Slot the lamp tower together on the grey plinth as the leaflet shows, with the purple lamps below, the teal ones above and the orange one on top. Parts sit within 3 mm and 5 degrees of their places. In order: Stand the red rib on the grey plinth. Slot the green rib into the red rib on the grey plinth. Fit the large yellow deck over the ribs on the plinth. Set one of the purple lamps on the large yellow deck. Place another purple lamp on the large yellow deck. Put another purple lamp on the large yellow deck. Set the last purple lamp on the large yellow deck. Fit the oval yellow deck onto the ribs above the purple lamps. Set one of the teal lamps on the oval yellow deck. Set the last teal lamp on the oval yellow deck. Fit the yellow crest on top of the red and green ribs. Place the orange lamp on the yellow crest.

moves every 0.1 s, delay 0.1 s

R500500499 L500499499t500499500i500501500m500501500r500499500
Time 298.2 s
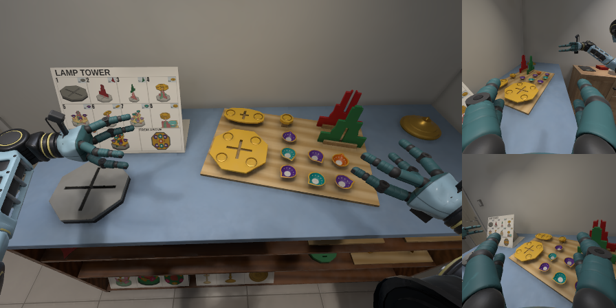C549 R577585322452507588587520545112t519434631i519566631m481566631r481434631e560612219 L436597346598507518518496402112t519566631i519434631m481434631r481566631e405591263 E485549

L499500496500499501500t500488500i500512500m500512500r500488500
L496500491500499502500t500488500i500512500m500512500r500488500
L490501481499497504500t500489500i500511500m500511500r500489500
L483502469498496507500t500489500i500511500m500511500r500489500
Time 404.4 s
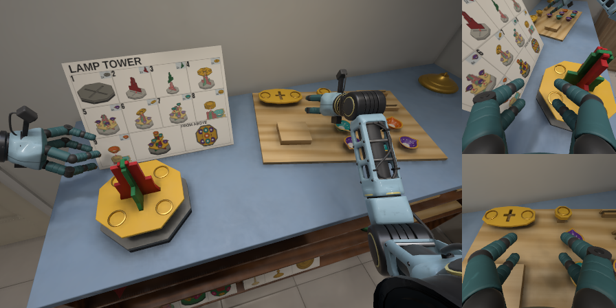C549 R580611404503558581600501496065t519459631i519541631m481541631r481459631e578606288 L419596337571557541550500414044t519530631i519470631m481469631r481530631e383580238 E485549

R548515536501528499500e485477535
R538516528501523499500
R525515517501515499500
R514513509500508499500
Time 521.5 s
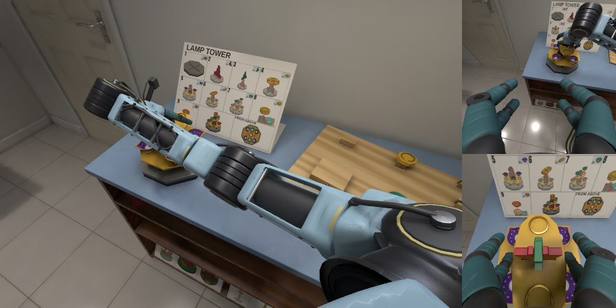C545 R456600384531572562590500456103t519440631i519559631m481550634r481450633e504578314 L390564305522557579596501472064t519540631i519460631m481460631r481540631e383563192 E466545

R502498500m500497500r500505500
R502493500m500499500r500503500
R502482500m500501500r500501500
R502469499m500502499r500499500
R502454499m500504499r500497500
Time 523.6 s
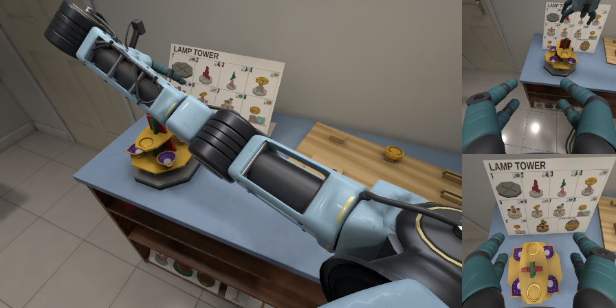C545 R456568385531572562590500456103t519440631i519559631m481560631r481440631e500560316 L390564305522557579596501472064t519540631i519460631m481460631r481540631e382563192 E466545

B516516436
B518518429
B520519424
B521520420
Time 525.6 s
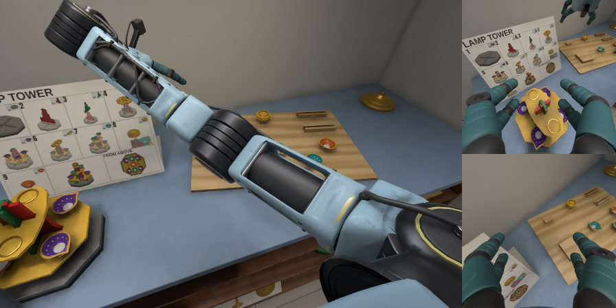C545 R456568384531572562590500456103t519440631i519559631m481560631r481440631e500560316 L390564305522557579596501472064t519540631i519460631m481460631r481540631e383563191 E466545

R514504500501498500500t500505500i500495500m500494500r500506500
R528509501502497500500t500512500i500488500m500488500r500512500e518536508
R541513502502495499500t500511500m500489500r500512500e525549506
R554519503503494499500t500511500i500489500m500489500r500511500e530561500
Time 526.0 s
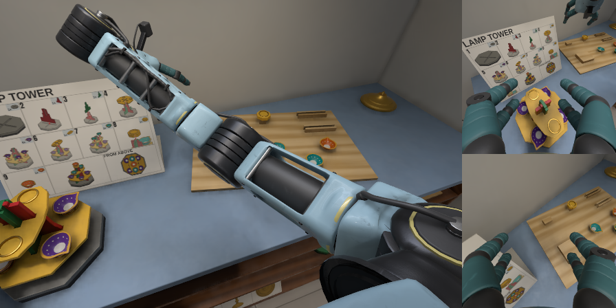C545 R462571385528571564591501459084t519450631i519551631m481551631r481449631e505570318 L390564305522557579596501472064t519540631i519460631m481460631r481540631e383563191 E466545

R564523504503492498500t500510500i500490500m500489500r500510500e533566492
R569526504504492498500t500503500i500495500m500495500r500505500e534567483
R571528504504492497500t500503500i500497500m500497500r500503500e531562475
R571531504505493497500t500503500i500495500m500495500r500505500e533556472
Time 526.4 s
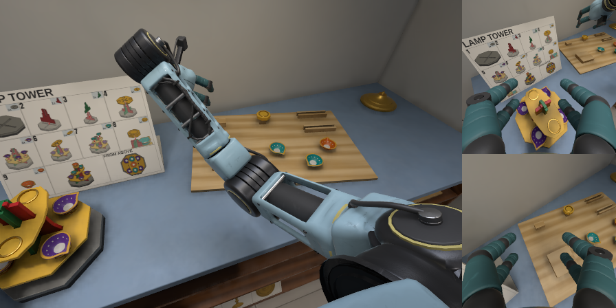C545 R479577386523569569595501468070t519457631i519543631m481543631r481457631e513587316 L390564305522557579596501472064t519540631i519460631m481460631r481540631e383563191 E466545

R570533504504494497500t500509499i500487499m500487499r500513499
R569535504504494498500t500502500i500496500m500497500r500504500
R567537504504493498500t500498500i500502500m500502500r500498500
R566539504504493498500
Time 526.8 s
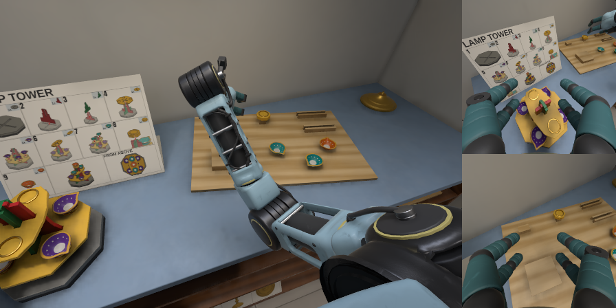C545 R503589388517565574597501477059t519461631i519537631m481537631r481463631e530607305 L390564305523557579596501472064t519540631i519460631m481460631r481540631e383563191 E466545

R564540503504493498500r500496500e557530468
R563541503504493499500e557525465
R561542503504493499500e555520462
R559542503504493499500e551514460
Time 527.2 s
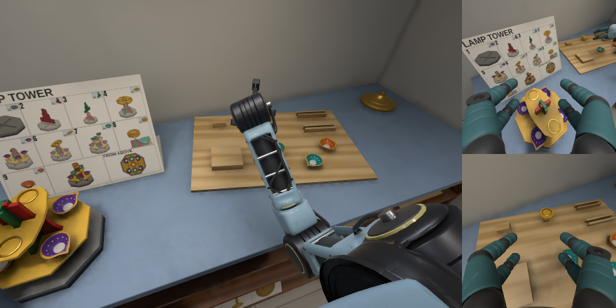C545 R521601389512562578599500484064t519459631i519540631m481540631r481460631e543615297 L390564305522557579596501472064t519540631i519460631m481460631r481540631e382563191 E466545

R555542502504493499500e546509461
R546539501503494500500
R536534501502496500500
R523525500
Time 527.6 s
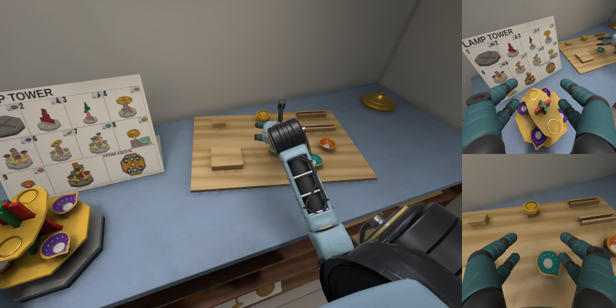C545 R538616390506558581600501493064t519459631i519540631m481540631r481460631e561619283 L390564305522557579596501472064t519540631i519460631m481460631r481540631e382563192 E466545

R512517500501499500500
hold
R502504499
hold
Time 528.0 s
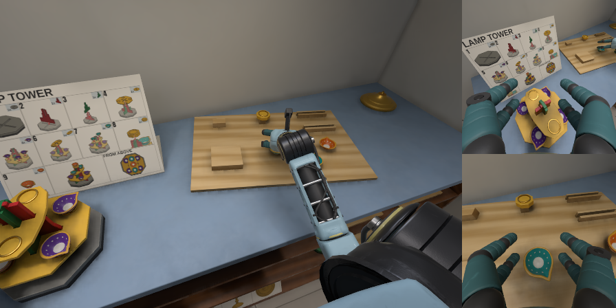C545 R541620390505558581600501494064t519459631i519540631m481540631r481460631e563619280 L390564305522557579596501472064t519540631i519460631m481460631r481540631e382563192 E466545

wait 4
R499499500
hold
hold
R500500499
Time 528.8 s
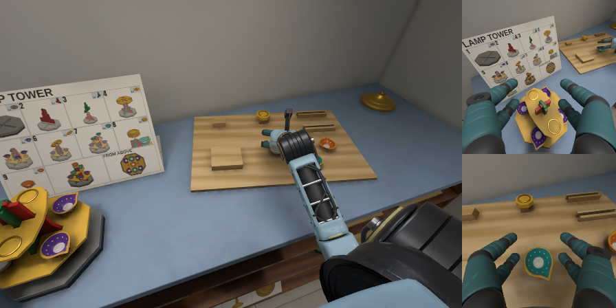C545 R541620390505558581600500494064t519459631i519540631m481540631r481460631e562619280 L390564305522557579596501472064t519540631i519460631m481460631r481540631e382563192 E466545

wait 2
R500502499
R500506499
R500511499500500499500
R500515499
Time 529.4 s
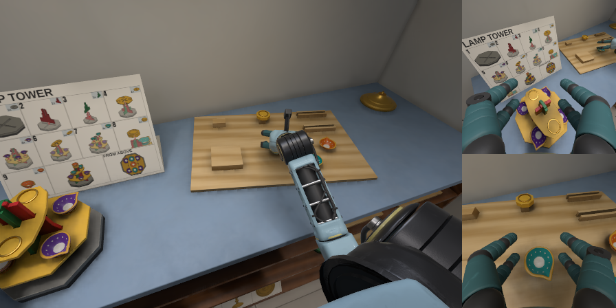C545 R541621390505558581600500494064t519459631i519540631m481540631r481460631e562619279 L390564305522557579596501472064t519540631i519460631m481460631r481540631e382563192 E466545

R500515499
R501513499
hold
hold
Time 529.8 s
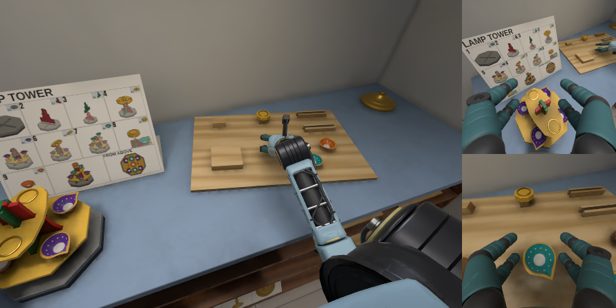C545 R541626390505558581600499494064t519459631i519540631m481540631r481460631e562620277 L390564305522557579596501472064t519540631i519460631m481460631r481540631e382563192 E466545

hold
Rt500505500i500495500m500495500r500505500
hold
Rt500505500i500495500r500505500
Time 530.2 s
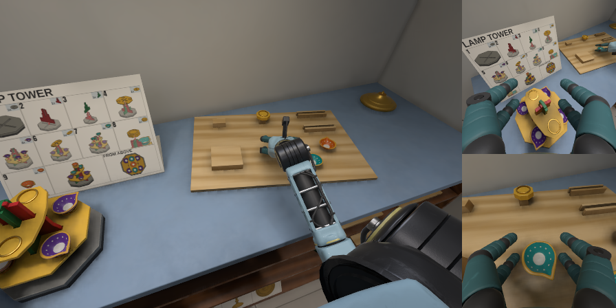C545 R541626390505558581600500494060t519462631i519538631m481538631r481462631e562620277 L390564305522557579596501472064t519540631i519460631m481460631r481540631e382563192 E466545

Rt500505500i500495500m500495500r500505500
Rt500501500i500498500m500498500r500502500
Rt500503499i500495499m500495499r500505499
Rt500502500i500497500m500497500r500503500
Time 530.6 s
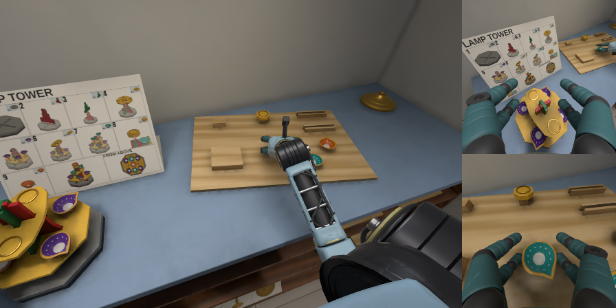C545 R541626390505558581600500494050t519466631i519533631m481534631r481467631e562620277 L390564305522557579596501472064t519540631i519460631m481460631r481540631e382563192 E466545

Rt500503499i500495499m500496499r500504499
Rt500501500i500497500m500497500r500503500
Ri500501500m500499500r500501500
hold
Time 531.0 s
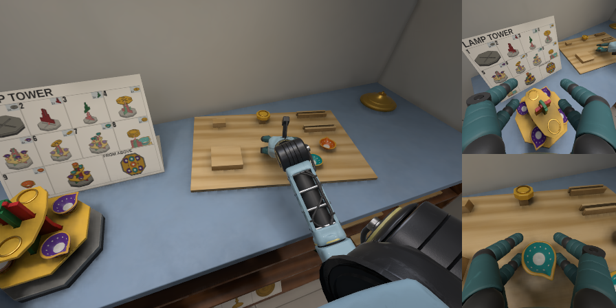C545 R541626390505558581600500494045t519469631i519529631m481532631r481468631e562620277 L390564305522557579596501472064t519540631i519460631m481460631r481540631e382563192 E466545

hold
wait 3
R500498500e503499502
R500495500
R501488499
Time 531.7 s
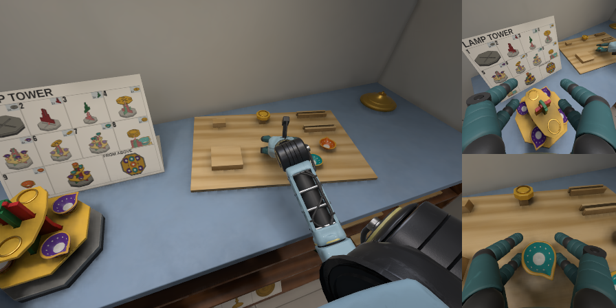C545 R541626390505558581600500494047t519468631i519531631m481532631r481468631e562620277 L390564305522557579596501472064t519540631i519460631m481460631r481540631e382563192 E466545

R501479499
R501466499
R501456500e500496521
R501447500e499494527
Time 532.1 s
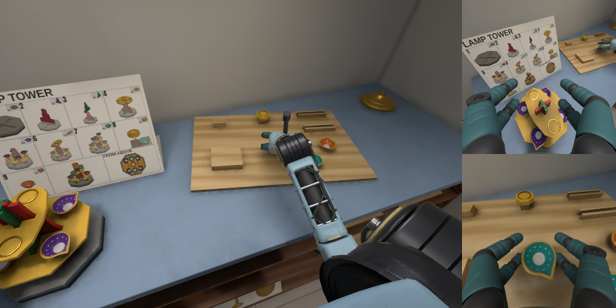C545 R541621390505558581600500494047t519468631i519531631m481532631r481468631e562619279 L390564305522557579596501472064t519540631i519460631m481460631r481540631e382563192 E466545

R500442500e498492533
R500439500e496489537
R500438499m500498500e495486540
R501439499e494483542
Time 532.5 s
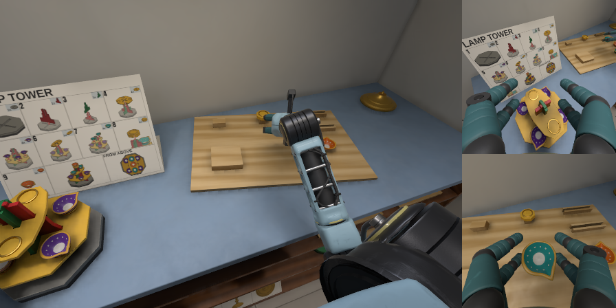C545 R541601390505558581600500494047t519468631i519531631m481532631r481468631e562616292 L390564305522557579596501472064t519540631i519460631m481460631r481540631e382563192 E466545

R501442499e494481541
R501452499
R501464499r500502501
R501479499
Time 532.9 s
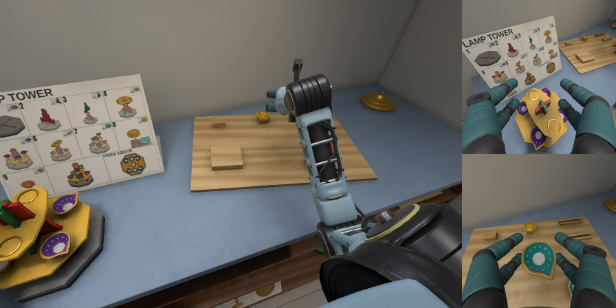C545 R541583390505558581600500494047t519468631i519531631m481532631r481468631e560610303 L390564305522557579596501472064t519540631i519460631m481460631r481540631e382563191 E466545

hold
Rr500502500
hold
Rr500502499
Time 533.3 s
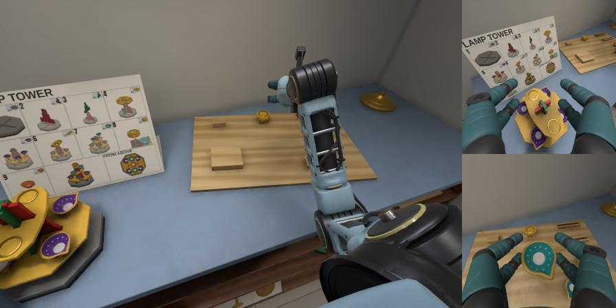C545 R541580390505558581600500494047t519468631i519531631m481532631r481468632e559609305 L390564305522557579596501472064t519540631i519460631m481460631r481540631e382563192 E466545

hold
B500500502
B500500510
B500500522
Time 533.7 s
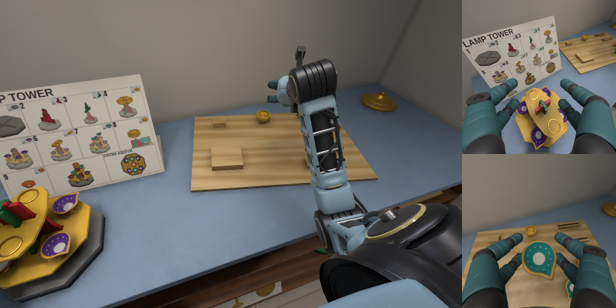C545 R541580390505558581600500494047t519468631i519531631m481532631r481468631e560609305 L390564305522557579596501472064t519540631i519460631m481460631r481540631e382563192 E466545

B499501534
B499501545
B499501555
B499501563
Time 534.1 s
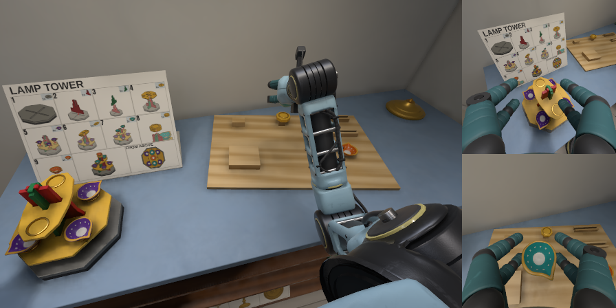C545 R541580390505558581600500494047t519468631i519531631m481532631r481468631e561609304 L390564305522557579596501472064t519540631i519460631m481460631r481540631e382563194 E466545

B499501570
Rr500502499 B499501576
B499502580
B499502581
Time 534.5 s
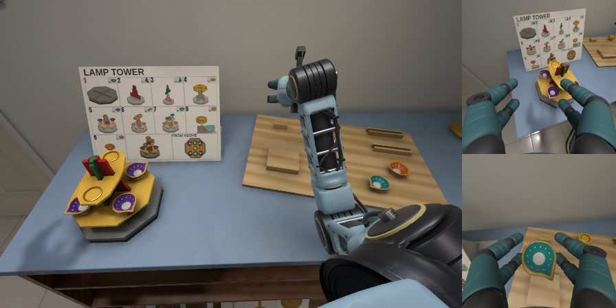C545 R541580390505558581600500494047t519468631i519531631m481532631r481468631e562609304 L390564305522557579596501472064t519540631i519460631m481460631r481540631e381563195 E466545

B499501581
Rm500498499 B498501580
Rr500501500 B498502576
B499502570
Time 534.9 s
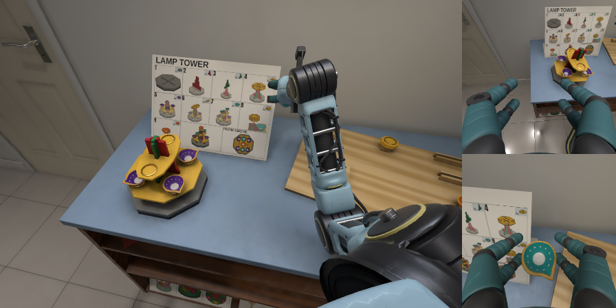C545 R541580390506558581600499494047t519468631i519531631m481532631r481468631e562609304 L390564305522557579596501472064t519540631i519460631m481460631r481540631e382563195 E466545

B499501563
Rm500498500 B499501555
B499501545
B500500535
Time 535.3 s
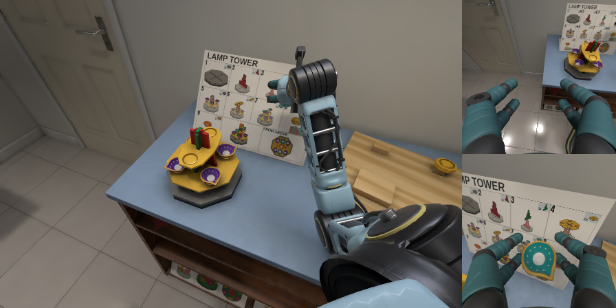C545 R541580390506558581600499494047t519468631i519531631m481532631r481468631e560609305 L390564305522557579596501472064t519540631i519460631m481460631r481540631e382563192 E466545

B500500523
Rr500502500 B500500511
hold
hold
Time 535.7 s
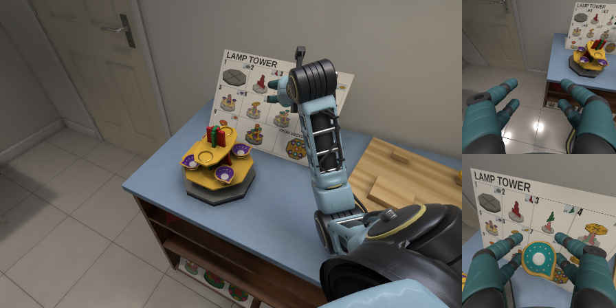C545 R541580390506558581600499494047t519468631i519531631m481531631r481468631e560609305 L390564305522557579596501472064t519540631i519460631m481460631r481540631e382563192 E466545

hold
hold
R499499499500497500500
R497499498500494500500m500499500
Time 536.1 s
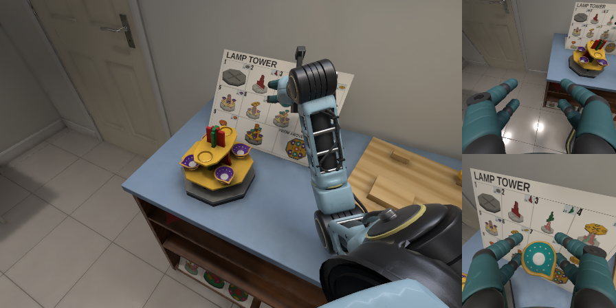C545 R541580390505558581600499494047t519468631i519531631m481532631r481468631e559609305 L390564305522557579596501472064t519540631i519460631m481460631r481540631e382563192 E466545

R492499496500487500500
R488498495500480500500m500499500
R484498493500472500500m500498500
R481497493500467501500m500498500
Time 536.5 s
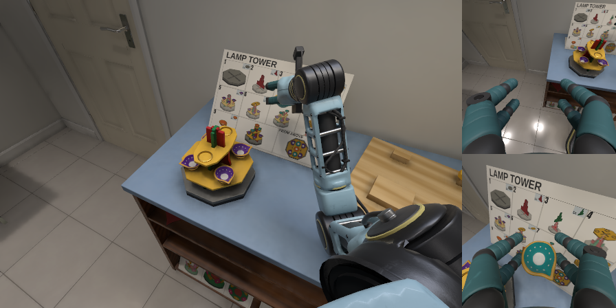C545 R538579389493558581600499509047t519469631i519531631m481532631r481468631e560610304 L390564305522557579596501472064t519540631i519460631m481460631r481540631e382563192 E466545

R480498492500464501500m500498500
R479498493500463501500m500498500
R478498493500463501500m500498500r500502500
R478499493500463501500e506492510
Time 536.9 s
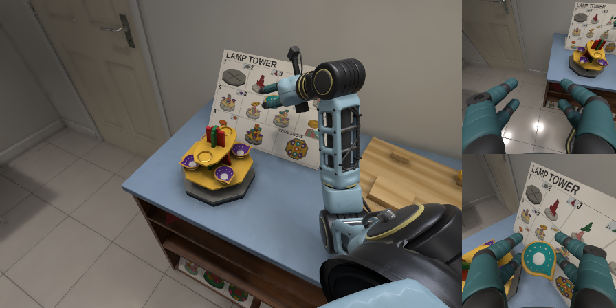C545 R529579387459558570586500551047t519469631i519532631m481532631r481468631e561609305 L390564305522557579596501472064t519540631i519460631m481460631r481540631e382563192 E466545

R478500493500463501500
R477501493500463501500
R477502493500463501500
R477502494500462501500e506483518
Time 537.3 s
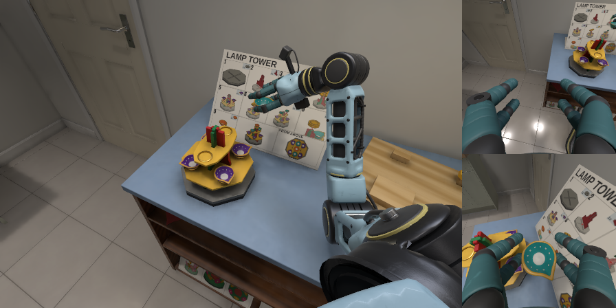C545 R521579384434558548559500581047t519469631i519532631m481532631r481468631e563606309 L390564305522557579596501472064t519540631i519460631m481460631r481540631e382563192 E466545

R477503494500462501500e515478519
R477504494500463501500r500502500e519474520
R477506494500463501500e514472522
R477507494500463500500e509469524
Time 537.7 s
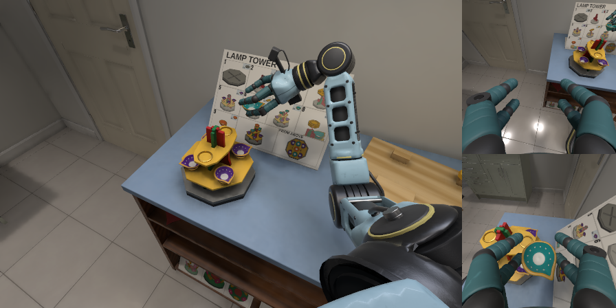C545 R512581382420558516520500598047t519469631i519532631m481532631r481468631e567598315 L390564305522557579596501472064t519540631i519460631m481460631r481540631e382563191 E466545

R476508494500463500500e503466526
R476509494500463500500e497463527
R476509494500464500500e489462528
R477510494500465500500e480461529
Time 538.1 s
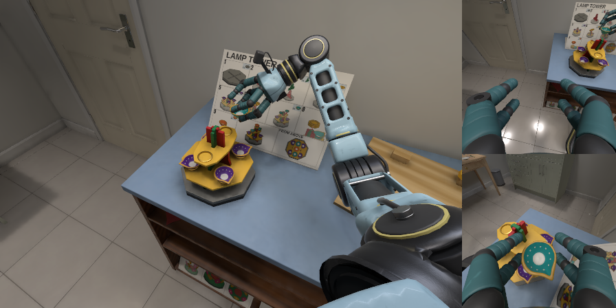C545 R505584380420558486484501599047t519469631i519532631m481532631r481468631e568590321 L390564305522557579596501472064t519540631i519460631m481460631r481540631e382563191 E466545

R479511495500469500500e474465525
R483511496500473500500e472469520
R488513496500481500500e477478514
R492514497500488500500e485486508
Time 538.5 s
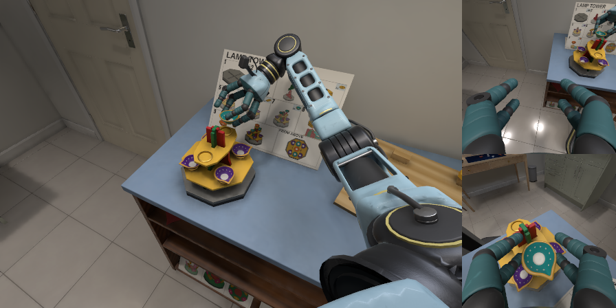C545 R498588377430557457448501586047t519469631i519532631m481532631r481468631e559577331 L390564305522557579596501472064t519540631i519460631m481460631r481540631e382563191 E466545

R496514497500494500500e493494503
R499513498e499498501
R500510499
R501507499
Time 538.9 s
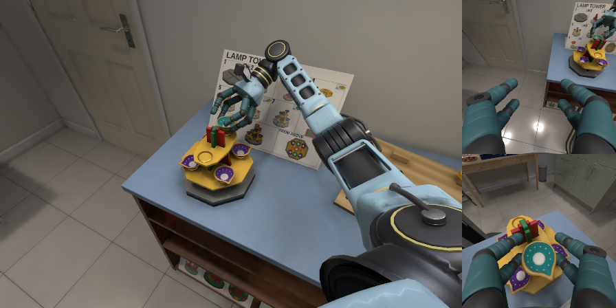C545 R497592377433557453444501583047t519469631i519532631m481532631r481468631e558576331 L390564305522557579596501472064t519540631i519460631m481460631r481540631e382563191 E466545

R501504499
hold
hold
hold
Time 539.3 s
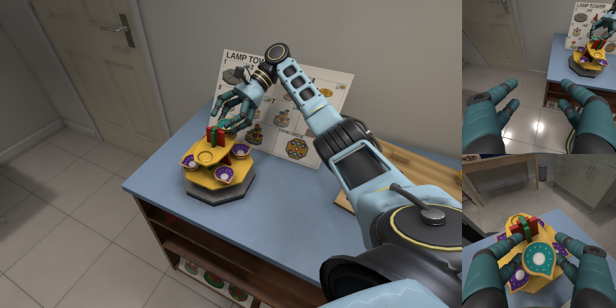C545 R497594377433557453444501583047t519469631i519532631m481532631r481468631e558576331 L390564305522557579596501472064t519540631i519460631m481460631r481540631e382563191 E466545

hold
hold
R500499498
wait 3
R499501499501500500500
R498502499
R498503499
R499503498501500501500
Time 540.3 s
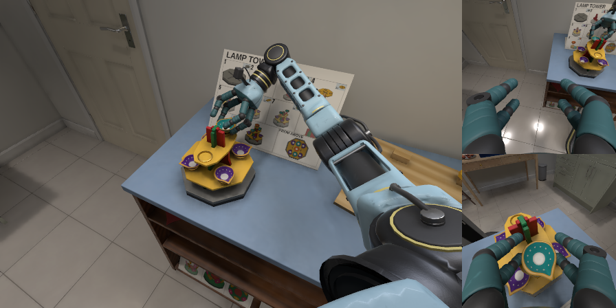C545 R496594377433558454444501583047t519469631i519532631m481532631r481468631e558576331 L390564305522557579596501472064t519540631i519460631m481460631r481540631e382563191 E466545

R500503498
Rt500494500i500506500m500505500r500495500
R501501499t500491500i500509500m500509500r500491500
Rm500509500r500491500
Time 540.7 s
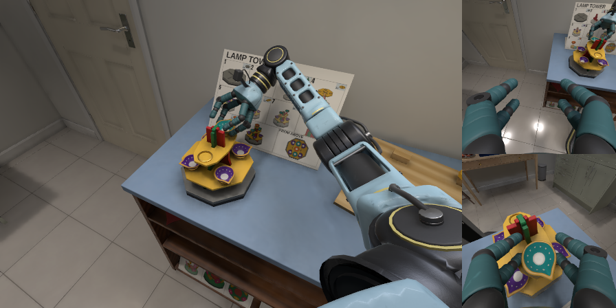C545 R496595377432558454444500583052t519465631i519534631m481534631r481466631e558577331 L390564305522557579596501472064t519540631i519460631m481460631r481540631e382563191 E466545

Rm500505500r500495500
Ri500502500
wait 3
R500500498
hold
hold
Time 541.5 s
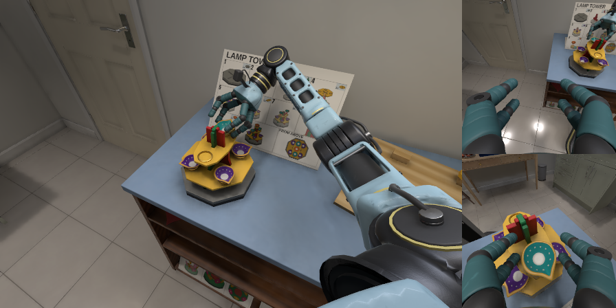C545 R496595377432558454444500583064t519460631i519540631m481540631r481460631e558577331 L390564305522557579596501472064t519540631i519460631m481460631r481540631e382563191 E466545

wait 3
R501496499
R501491499
R499482497500501500500
R496472495500502500500
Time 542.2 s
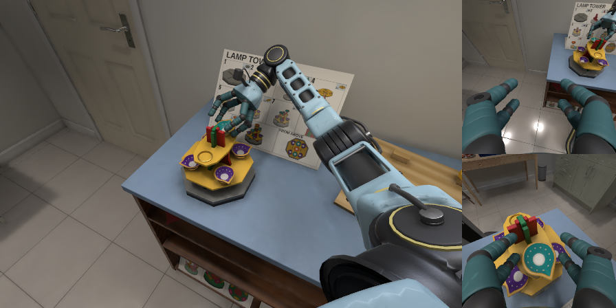C545 R496593377432558454444500583064t519460631i519540631m481540631r481460631e558576331 L390564305522557579596501472064t519540631i519460631m481460631r481540631e382563191 E466545

R488461489500505500500
R481453484500507500500
R471450476500511500500
R464451470500513501500
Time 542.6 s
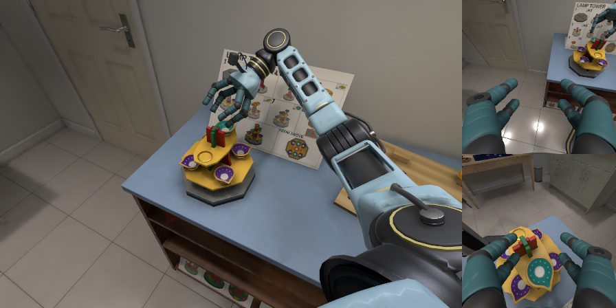C545 R491580373430558460450500587064t519460631i519540631m481540631r481460631e560576331 L390564305522557579596501472064t519540631i519460631m481460631r481540631e382563191 E466545

R461455467499514501500
R462461468499514502500
R469470474499512501500
R478479481499508501500
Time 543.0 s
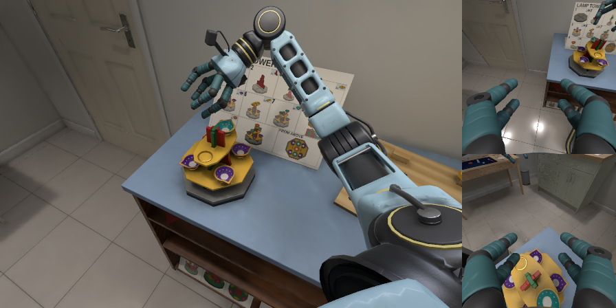C545 R479568365425558470462500593064t519460631i519540631m481540631r481460631e561577330 L390564305522557579596501472064t519540631i519460631m481460631r481540631e382563191 E466545

R488488489499505501500
hold
hold
R500499499500500501500
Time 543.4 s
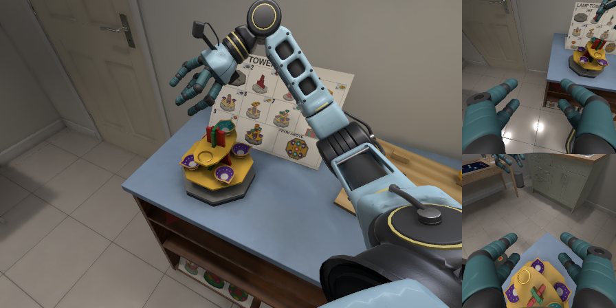C545 R475564361423558474468500595064t519460631i519540631m481540631r481460631e560577330 L390564305522557579596501472064t519540631i519460631m481460631r481540631e382563191 E466545

hold
hold
B498499497
B493494487
B485488472
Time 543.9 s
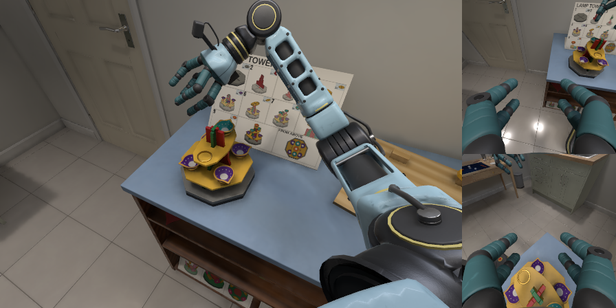C545 R475564361423558474468500595064t519460631i519540631m481540631r481460631e561577330 L390564305523557579596500472064t519540631i519460631m481460631r481540631e384563191 E466545

B477482457
B469477445
B463473435
B460471428
